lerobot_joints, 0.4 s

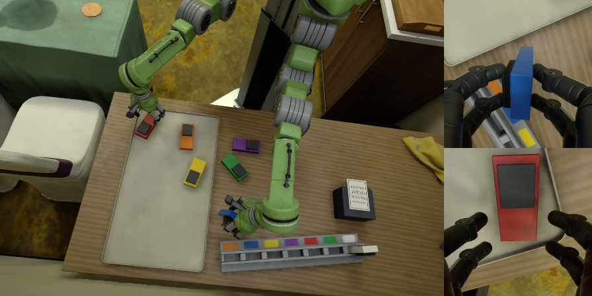R joints -20 23 72 1 41 -119 122, 589 -14 61, 0 0 -100, 47 -88 0, 62, tips 18 -39 146, 18 39 147, -18 39 146, -18 -39 146. L joints 38 40 58 12 69 -137 43, 578 496 166, 18 -22 -96, -91 -41 -8, 24, tips 19 20 146, 18 -20 146, -18 -20 146, -18 20 146. Torso joints 651. Base. Camera 731 505 981, -30 -24 -92, -80 60 10
{"right_j1.pos": -19.7, "right_j2.pos": 23.3, "right_j3.pos": 72.1, "right_j4.pos": 1.3, "right_j5.pos": 40.6, "right_j6.pos": -119.0, "right_j7.pos": 121.7, "right_grip.pos": 49, "right_thumb_x.pos": 18.5, "right_thumb_y.pos": -38.9, "right_thumb_z.pos": 146.5, "right_index_x.pos": 18.4, "right_index_y.pos": 39.2, "right_index_z.pos": 146.8, "right_middle_x.pos": -18.4, "right_middle_y.pos": 39.1, "right_middle_z.pos": 146.1, "right_ring_x.pos": -18.4, "right_ring_y.pos": -38.5, "right_ring_z.pos": 146.4, "left_j1.pos": 38.1, "left_j2.pos": 39.6, "left_j3.pos": 57.5, "left_j4.pos": 11.9, "left_j5.pos": 69.4, "left_j6.pos": -137.4, "left_j7.pos": 43.1, "left_grip.pos": 19, "left_thumb_x.pos": 19.0, "left_thumb_y.pos": 19.6, "left_thumb_z.pos": 146.1, "left_index_x.pos": 18.4, "left_index_y.pos": -19.9, "left_index_z.pos": 145.8, "left_middle_x.pos": -18.4, "left_middle_y.pos": -19.6, "left_middle_z.pos": 145.8, "left_ring_x.pos": -18.4, "left_ring_y.pos": 19.9, "left_ring_z.pos": 145.7, "t1.pos": 651.4, "forward.pos": 0.0, "left.pos": 0.0, "turn_left.pos": 0.0}

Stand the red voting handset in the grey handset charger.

{"right_j1.pos": -19.7, "right_j2.pos": 23.3, "right_j3.pos": 72.1, "right_j4.pos": 1.3, "right_j5.pos": 40.6, "right_j6.pos": -119.0, "right_j7.pos": 121.6, "right_grip.pos": 50, "right_thumb_x.pos": 18.5, "right_thumb_y.pos": -39.3, "right_thumb_z.pos": 146.5, "right_index_x.pos": 18.4, "right_index_y.pos": 39.4, "right_index_z.pos": 146.8, "right_middle_x.pos": -18.4, "right_middle_y.pos": 39.4, "right_middle_z.pos": 146.1, "right_ring_x.pos": -18.4, "right_ring_y.pos": -39.3, "right_ring_z.pos": 146.4, "left_j1.pos": 39.6, "left_j2.pos": 60.0, "left_j3.pos": 32.0, "left_j4.pos": 13.2, "left_j5.pos": 41.3, "left_j6.pos": -121.0, "left_j7.pos": 55.4, "left_grip.pos": 7, "left_thumb_x.pos": 18.9, "left_thumb_y.pos": -1.4, "left_thumb_z.pos": 136.7, "left_index_x.pos": 18.4, "left_index_y.pos": 11.0, "left_index_z.pos": 131.3, "left_middle_x.pos": -18.4, "left_middle_y.pos": 11.3, "left_middle_z.pos": 130.5, "left_ring_x.pos": -18.4, "left_ring_y.pos": -10.1, "left_ring_z.pos": 131.2, "t1.pos": 651.5, "forward.pos": 0.0, "left.pos": 0.0, "turn_left.pos": 0.0}
